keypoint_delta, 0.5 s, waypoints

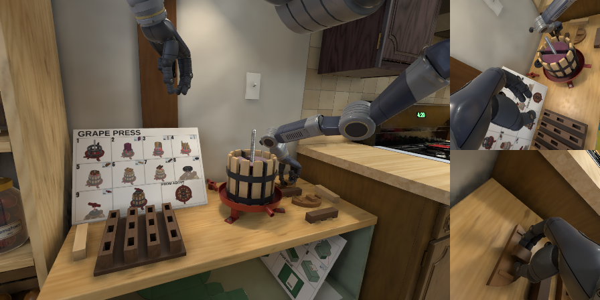R 289 350 901, 0 100 0, 92 0 40, 28, tips 15 25 125, 23 67 125, 6 67 125, -10 40 66, -22 39 59. L -113 -19 514, 0 100 0, -39 0 -92, 22, tips 15 -28 125, 24 -65 125, 7 -65 126, -10 -40 66, -22 -39 60. Base. Camera 383, 1 23 97, 100 -4 0

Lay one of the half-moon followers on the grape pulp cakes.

R500502500519500508481500492t500510500i500499500m500499500r500500499l500500500 L500499499499500497503500505t500500500i500500500m500500500r500500500l500500500 B500499500
